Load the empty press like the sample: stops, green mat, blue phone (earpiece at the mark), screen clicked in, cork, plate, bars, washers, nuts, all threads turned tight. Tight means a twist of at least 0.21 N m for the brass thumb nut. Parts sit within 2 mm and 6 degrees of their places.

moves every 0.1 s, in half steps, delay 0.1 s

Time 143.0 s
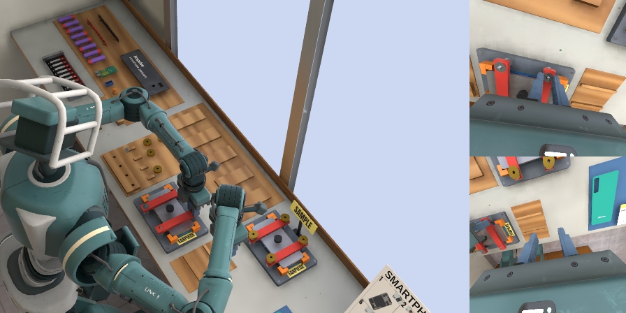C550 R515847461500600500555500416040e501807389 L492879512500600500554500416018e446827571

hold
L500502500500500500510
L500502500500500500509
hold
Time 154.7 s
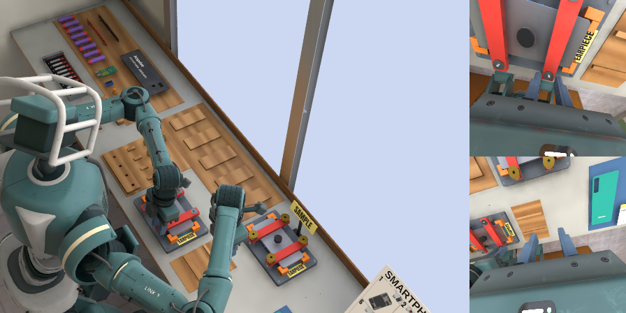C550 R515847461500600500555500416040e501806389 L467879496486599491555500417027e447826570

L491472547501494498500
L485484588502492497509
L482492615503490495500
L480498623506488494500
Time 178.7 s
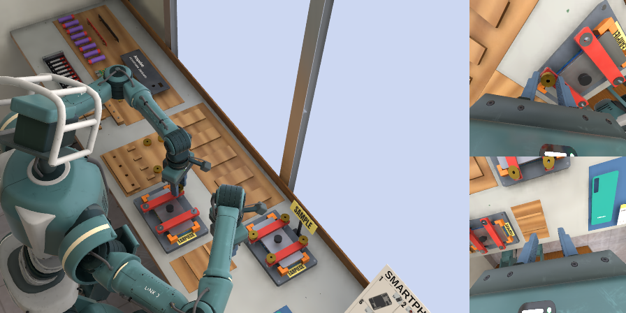C550 R515847461500600500555500416040e501806389 L480878531499600500462500407034e433823589

L501500498500384500500
L501500498500384500500e499500502
L500500500500384500500
L500500500500384500500
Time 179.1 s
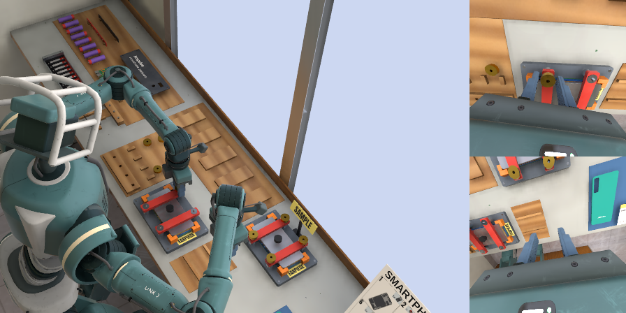C550 R515847461500600500555500416040e501806389 L480878531500600500548500412034e433823589

L500500500500384500500
L501500498500384500500e500502500
L501500498500384500500
L500500500500392500489
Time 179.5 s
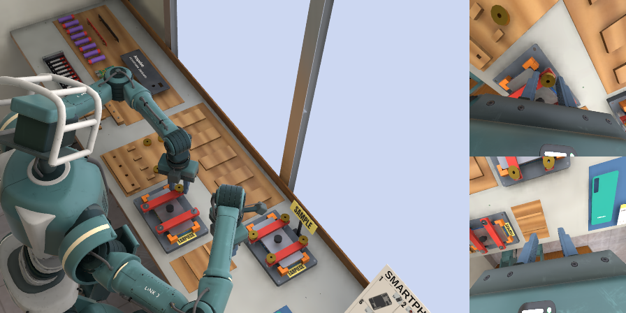C550 R515847461500600500555500416040e501806389 L480878531500600500598500482034e433824589

L500500500500430500500
L500500500500474500500
L500500500
hold
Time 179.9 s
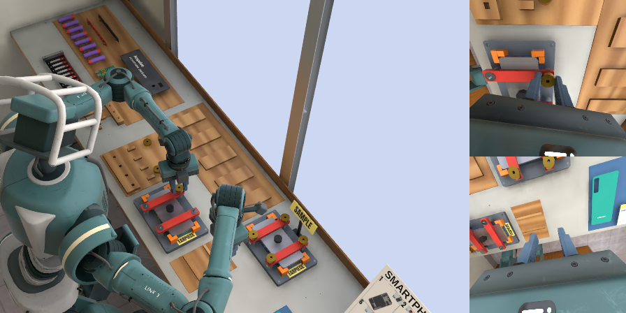C550 R515847461500600500555500416040e501806389 L480878531499600500594500535026e433825589

L500500500498500499496
hold
L500500500500500500500
hold
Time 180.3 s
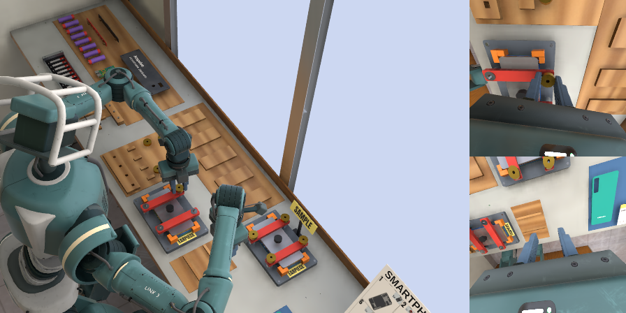C550 R515847461500600500555500416040e501806389 L480878531500600500594500535025e433825589

hold
L500500500500550500500e499494502
L500500500500598500500
L500500500500614500500
L500500500500616500500e499494502
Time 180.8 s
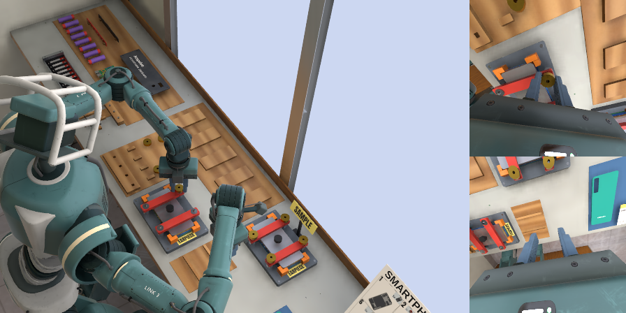C550 R515847461500600500555500416040e501806389 L480878531500600500599500489025e433824589

L499500502500616500500
L499500502500616500500
L499500502501616498500
L499500502501616498500e498494503
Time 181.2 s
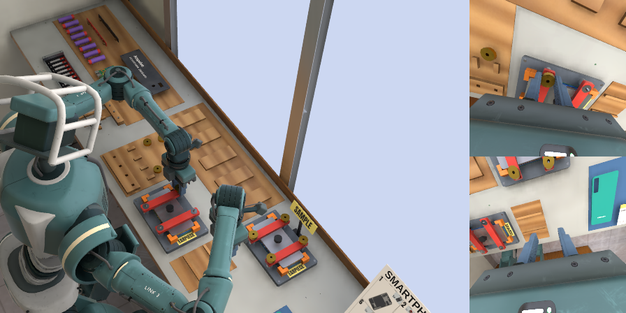C550 R515847461500600500555500416040e501805389 L480878531499600500554500416025e433823589

L499500502500616500500
L499500502500616500500
L499500502500616500500e499490502
L499500502500616500500
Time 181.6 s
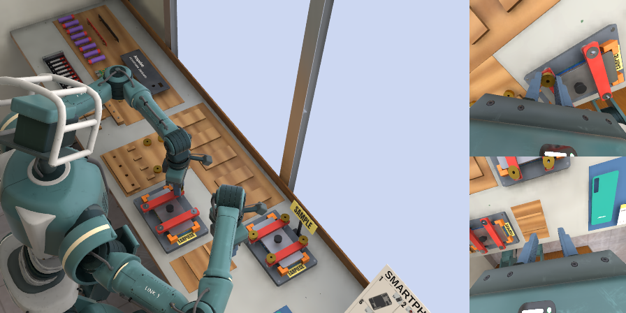C550 R515847461500600500555500416040e501806389 L480878531500600500469499405025e433823589

L499500502500616500500
L501500503500616500500
L501500503501616498500
L501500503501616498500e500496500
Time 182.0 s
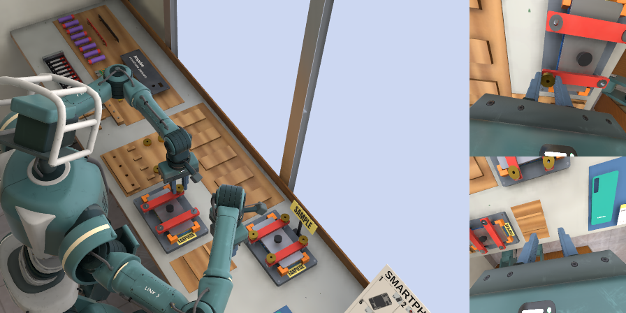C550 R515847461500600500555500416040e501806389 L480878531499600499407499464025e433822589

L501500503501616498500
L502500501501616498500
L502500501501616498500e499494502
L502500501501616498500
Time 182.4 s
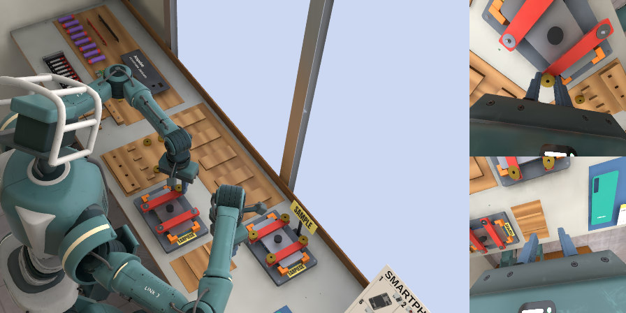C550 R515847461500600500555500416040e501806389 L480878531499600499413500550025e433822589

L502500501501616498500
L502500501501616498500
L500500500500616500500e499496502
L500500500500618500500
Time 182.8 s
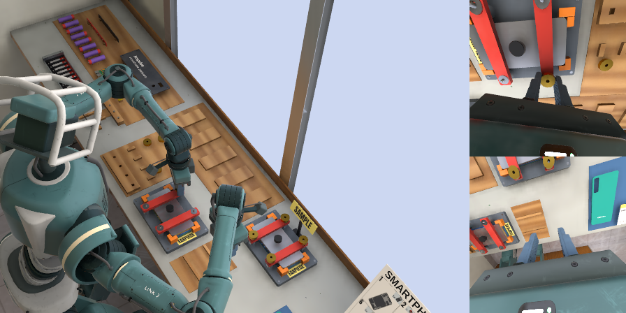C550 R515847461500600500555500416040e501806389 L480878531499600500483500599025e433821589

L500502500500616500500
L500502500500608500510e499496502
L500500500500570500509
L500500500500520500500
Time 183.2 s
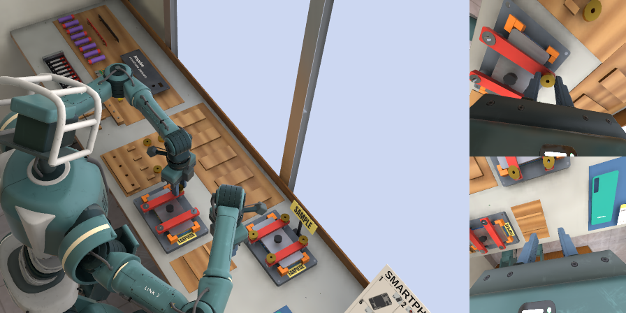C550 R515847461500600500555500416040e501806389 L480878531499600500561500580033e433821589

L500500500500462500500
L500500500500416500500
L500500500500396500500
L500500500500394500500e500500500
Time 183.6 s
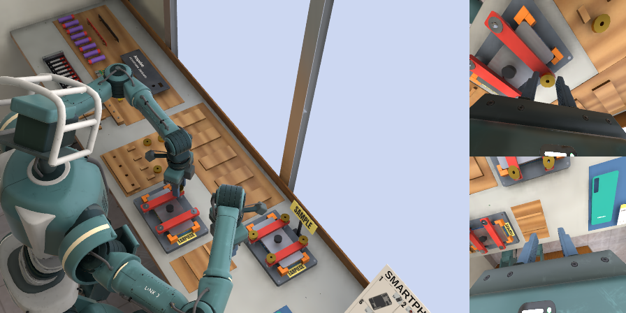C550 R515847461500600500555500416040e501806389 L480878531499600500527500596034e433821589

L500500500500394500500
L500500500500394500500
L500500500500396500500e500500500
L499500502500394500500
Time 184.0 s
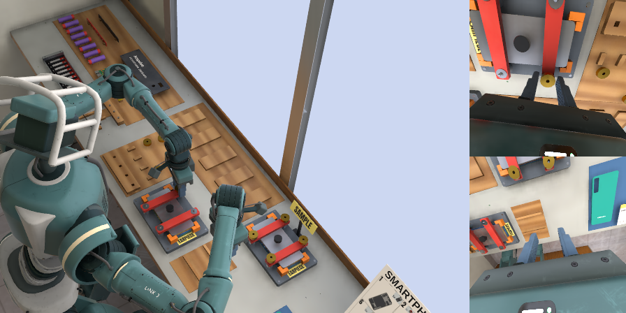C550 R515847461500600500555500416040e501806389 L480878531499600500449500586034e433822589

L499500502500394500500
L500500500500394500500e499496502
L500500500500394500500
L498500499500396500500
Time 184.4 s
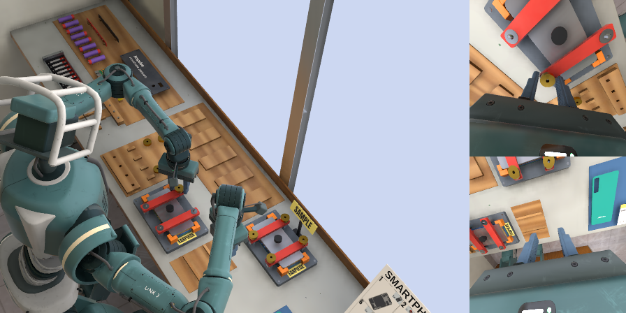C550 R515848461500600500555500416040e501806389 L480878531500600500403500522034e433821589

L500500500500394500500
L500500500499394502500
L500500500499394502500e500500500
L500500500500394500500
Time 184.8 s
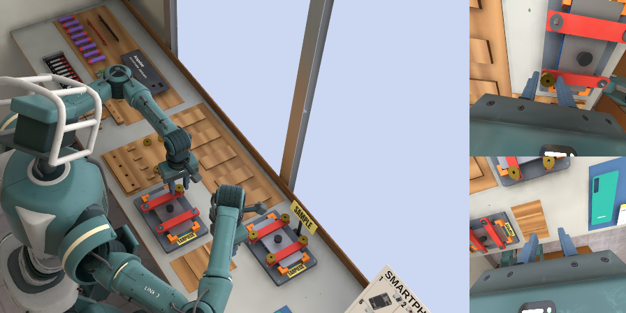C550 R515847461500600500555500416040e501806389 L480878531499600499416499445034e433822589

L500500500500394500500
L498500499500394500500
L500500500500396500500e500500500
L501500498500402500486
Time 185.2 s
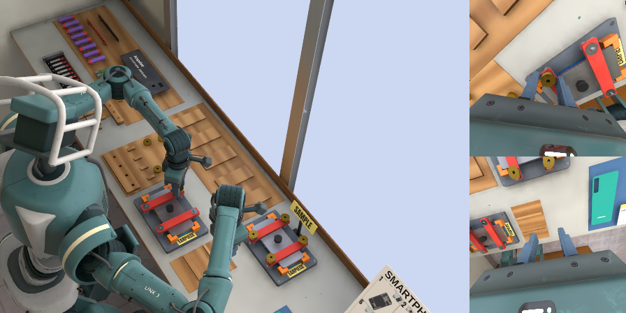C550 R515847461500600500555500416040e501806389 L480878531500600500482500402034e433823589

L501500498500438500500
L500502500500476500500
L500500500500494500500
hold
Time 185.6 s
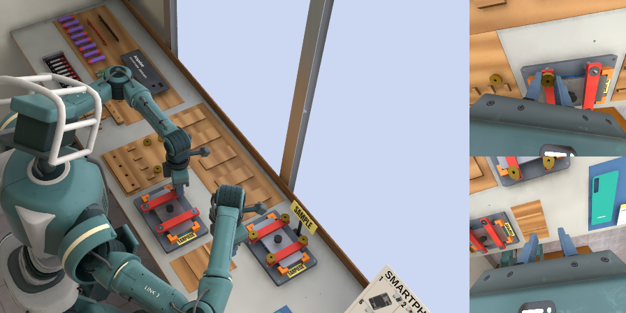C550 R515847461500600500555500416040e501806389 L480878531500600500521500402025e433823589

L500500500500500500493
hold
L500500500500500500504
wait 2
L500500500500546500500
L500500500500592500500
L500500500500608500500e499494502
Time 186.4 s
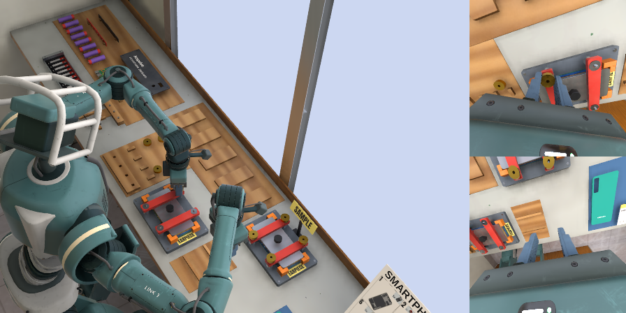C550 R515847461500600500555500416040e501806389 L480878531500600500497500400025e433823589

L500500500500608500500
L500500500500608500500
L500500500500610500500
L502500501500610500500e499494502
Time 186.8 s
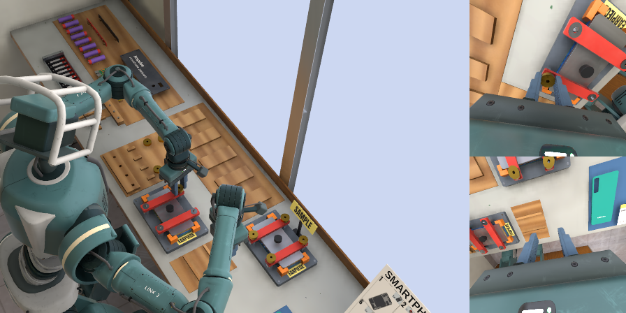C550 R515847461500600500555500416040e501806389 L480878531500600500424500434025e433822589

L502502501500608500500
L502502501500608500500
L502502501500608500500
L502502501500608500500e499496502
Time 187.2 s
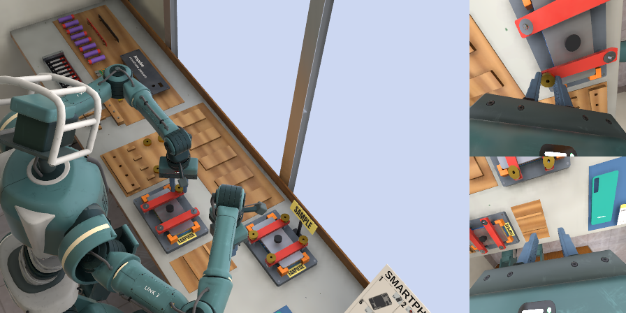C550 R515847461500600500555500416040e501806389 L480878531500600500401500512025e433822589

L502502501501604498500
L502502501501580498500
L502502501500556500500
L502500501500544500500
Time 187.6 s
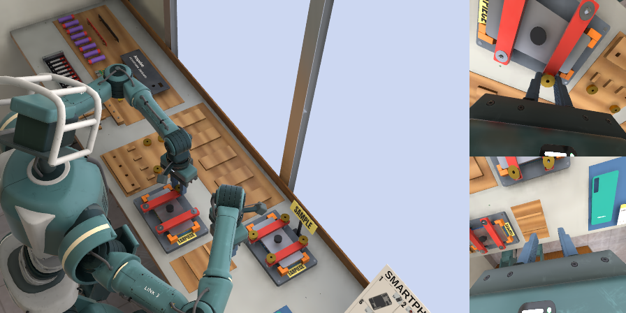C550 R515847461500600500555500416040e501806389 L480878531499600500430500572025e433821589

L502500501500540500500
L502500501500540500500
L502500501500540500500
L502500501500540500500e499494502
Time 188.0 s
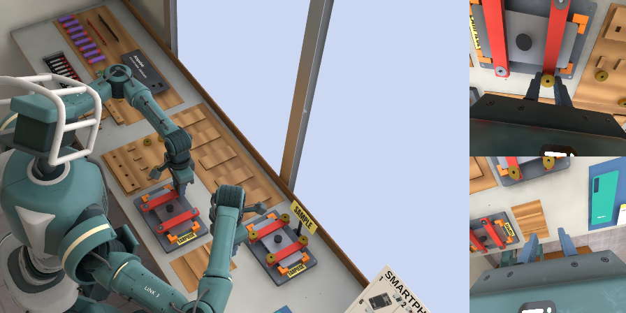C550 R515847461500600500555500416040e501806389 L480878531499600500456500590025e433822589

L502500501501540498500
L502500501501540498500
L502500501500538500500
L500500500500530500500
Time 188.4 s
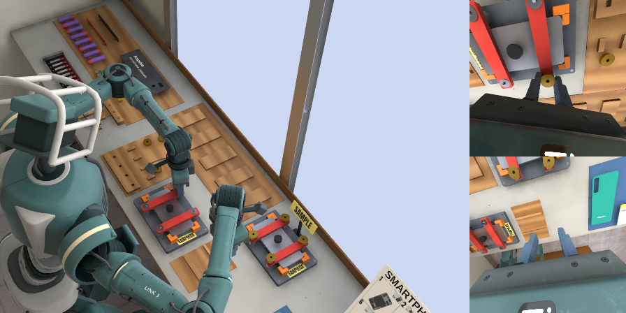C550 R515847461500600500555500416040e501806389 L480878531500600500484500599025e433821589

L500500500500498500500
hold
hold
hold
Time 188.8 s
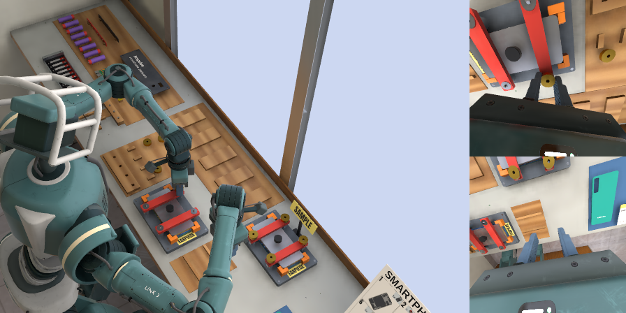C550 R515847461500600500555500416040e501806389 L480878531500600500488500599025e433821589

hold
L500500500500504500500
L500500500500510500500
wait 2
L500500500500504500510
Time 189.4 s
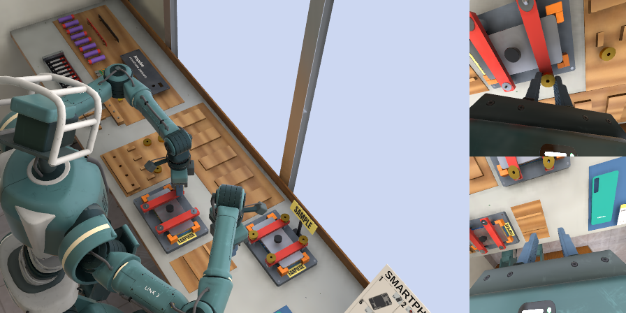C550 R515847461500600500555500416040e501806389 L480878531499600500491500600025e433821589

L500500500500504500509
hold
hold
L500498500500500500500
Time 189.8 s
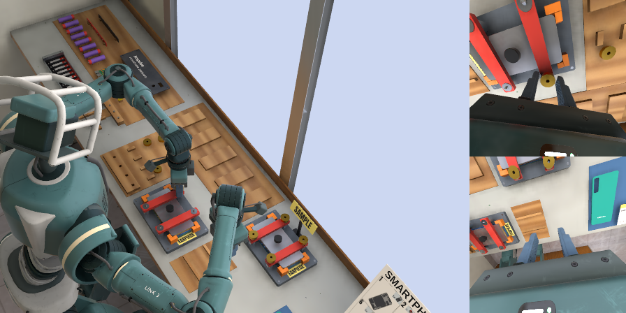C550 R515847461500600500555500416040e501806389 L480878531499600500493500600034e433821589

L500486500500498500500
L496472507500492500500
L481476533500466500500
L466488564500440500500
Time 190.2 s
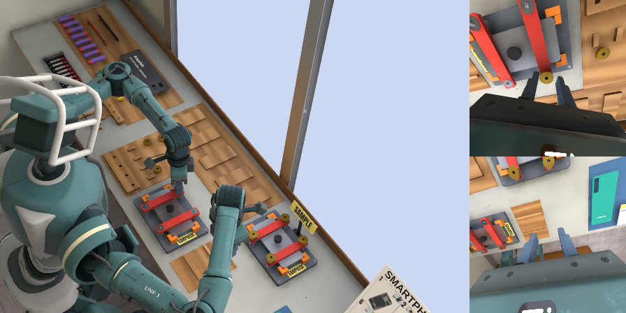C550 R515847461500600500555500416040e501806389 L479875532500600500487500599034e433820589

L455496583500424500500e428496556
L450500587500418500500e416494555
L450500587500416500500e412496550
L450500587500414500500e409500544
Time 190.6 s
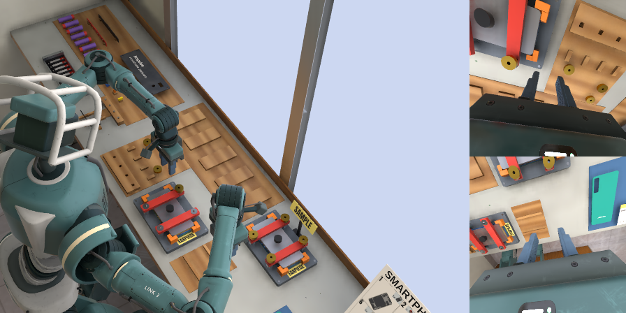C550 R515847461500600500555500416040e501806389 L469874550500600500434500575034e418819601

L450500587500416500500e410500535
L450500587499416502503e410500527
L452500588501414503500e411502523
L454504585502416501500e416500515
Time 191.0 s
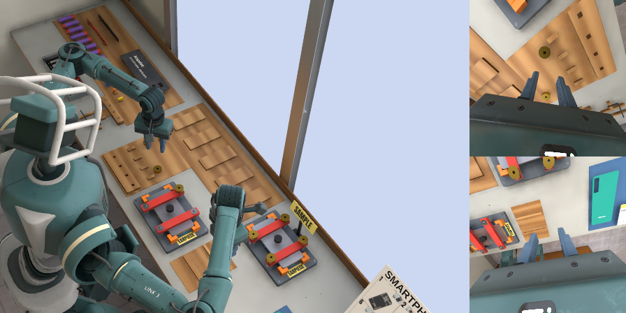C550 R515847461500600500555500416040e501806389 L458874569500600499402500519037e397819609

L458518575500422500500
L464532562500430500500
L479538539501452503500
L493534514501476503500
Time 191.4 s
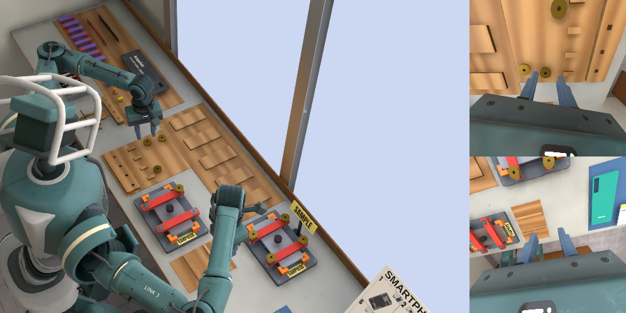C550 R515847461500600500555500416040e501806389 L449879585500600500407500463037e380820611

L499518502500490500500
hold
L500500500
hold
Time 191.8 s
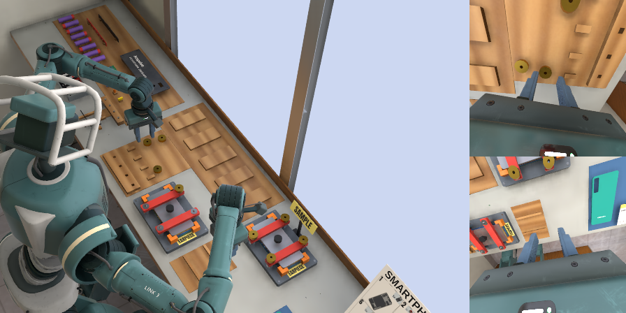C550 R515847461500600500555500416040e501806389 L449882585500600499410499457037e379822611

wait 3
L507512500500502500500
L512524500503504499500
L508530503
L502528501
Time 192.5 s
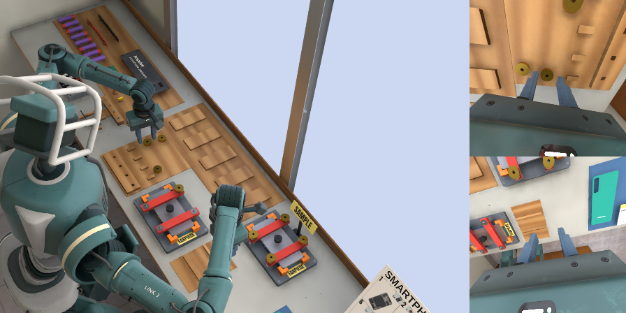C550 R515847461500600500555500416040e501806389 L451885586500600500409500458037e380823611

L500518500
L500508500
hold
hold
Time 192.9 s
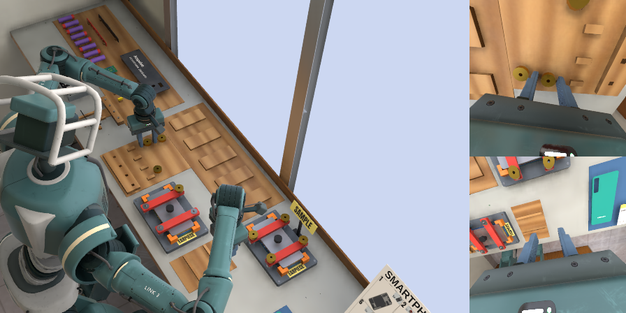C550 R515847461500600500555500416040e501806389 L451889586500600501409500459037e381824611

L500500500500500500487
hold
hold
L500500500500500500496
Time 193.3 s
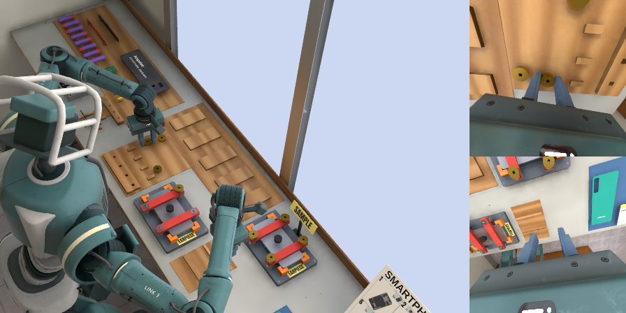C550 R515847461500600500555500416040e501806389 L451889586500600501409500459027e381824611

hold
hold
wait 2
L500486500500498500500
L499468497500492500500
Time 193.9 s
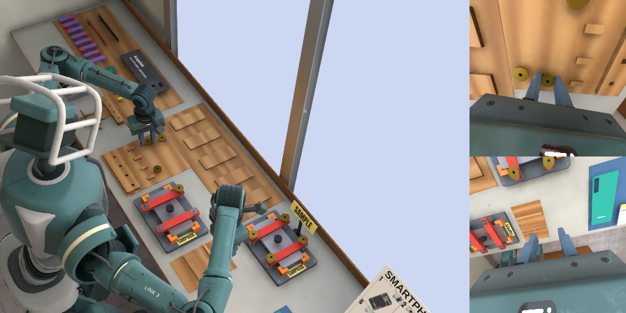C550 R515847461500600500555500416040e501806389 L451889586500600501409500459025e381824611

L501444491498472499500
L504428476498450499500e512472500
L511440443500432500500e533474500
L519462409500424500500e561486494
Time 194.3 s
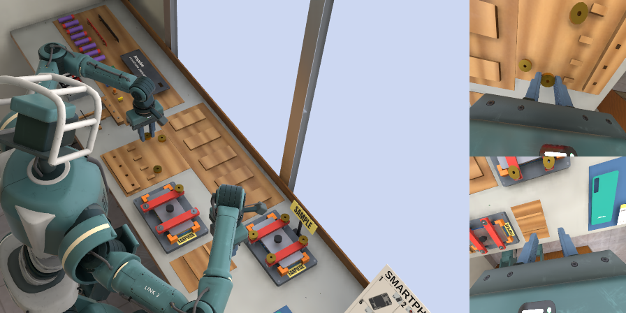C550 R515847461500600500555500416040e501806389 L451878583500600500420500440025e381821611

L521482392500420500500e579490489
L522496386500418500500
L522500386498418499500
L522500386498418499500
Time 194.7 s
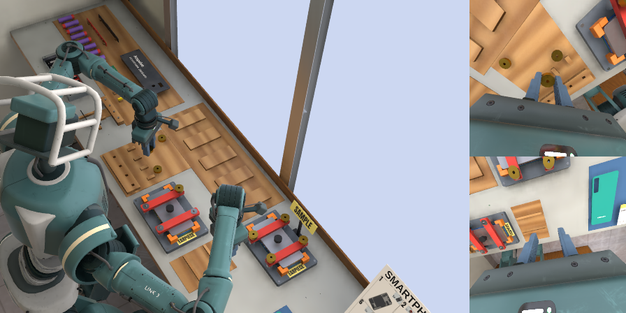C550 R515847461500600500555500416040e501806389 L456873561500600501467501405025e398818608

L522500386497418501500
L522502386497416501500e601494444
L522502386498418499500
L521500384498418499500
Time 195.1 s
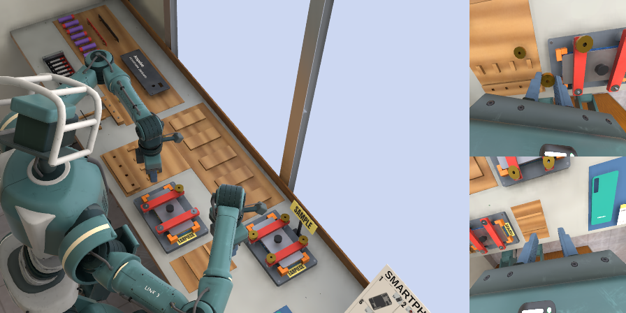C550 R515847461500600500555500416040e501806389 L461873535499600501529501404025e421818598

L521500384498418499500
L523500388498420499500
L521500399498428499500
L516502413498440499500
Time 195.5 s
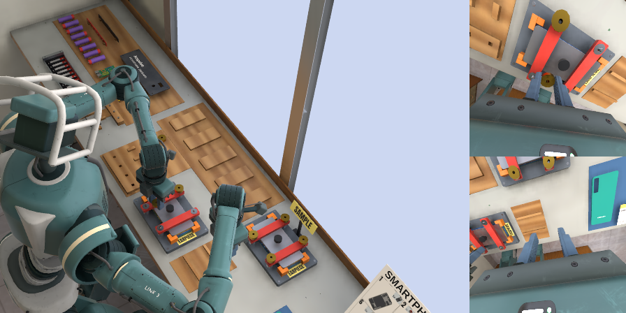C550 R515847461500600500555500416040e501806389 L465873510499600501579501438025e440817580

L511508443498462499500
L506512473500484500500
L501510491
L499504497
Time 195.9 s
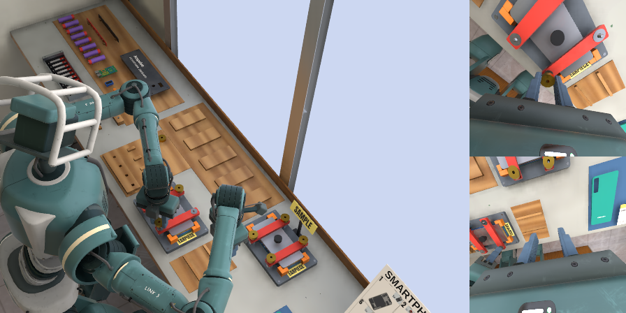C550 R515847461500600500555500416040e501806389 L468874497499600501594501465025e448818568

L500500500
hold
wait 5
L502500501
L503502502498500499500
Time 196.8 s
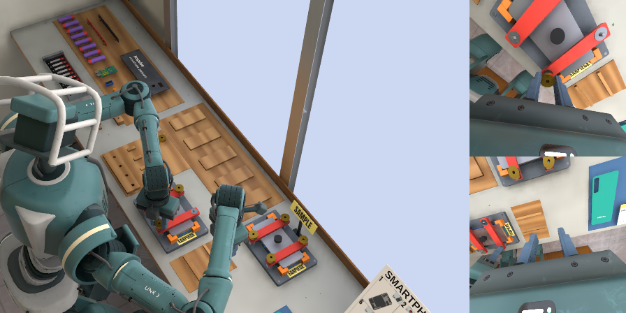C550 R515847461500600500555500416040e501806389 L468875496499600501594501465025e448819568

hold
hold
L500502500
L500506500
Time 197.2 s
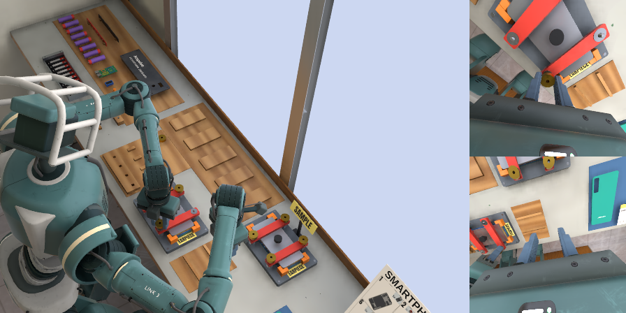C550 R515847461500600500555500416040e501806389 L468875497500600500594500465025e448819569

L500508500
L500508500
L500506500
L500502500
